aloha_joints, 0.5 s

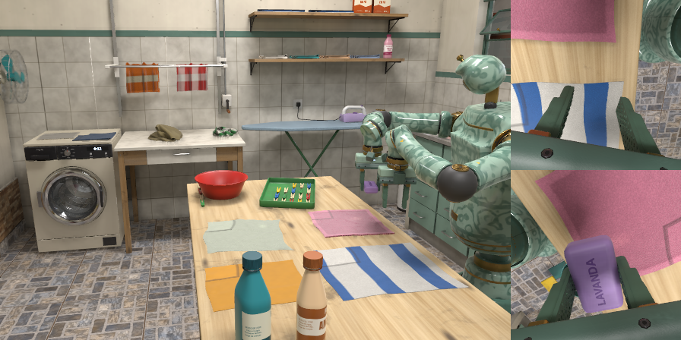R joints 101 13 -89 95 129 -112 29, 454 -2 990, 0 -1 -100, 100 0 0, 45. L joints 88 44 -74 124 133 -128 34, 403 169 988, 0 1 -100, -100 0 0, 50. Torso joints 299. Base. Camera 710 1509 1447, 10 -96 -26, -99 -10 0
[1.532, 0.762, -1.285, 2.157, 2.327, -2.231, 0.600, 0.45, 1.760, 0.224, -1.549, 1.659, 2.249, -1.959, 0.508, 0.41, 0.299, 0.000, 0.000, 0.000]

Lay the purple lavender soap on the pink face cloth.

[1.535, 0.759, -1.287, 2.158, 2.328, -2.231, 0.604, 0.45, 1.760, 0.228, -1.548, 1.664, 2.248, -1.958, 0.509, 0.34, 0.299, 0.013, 0.012, 0.093]
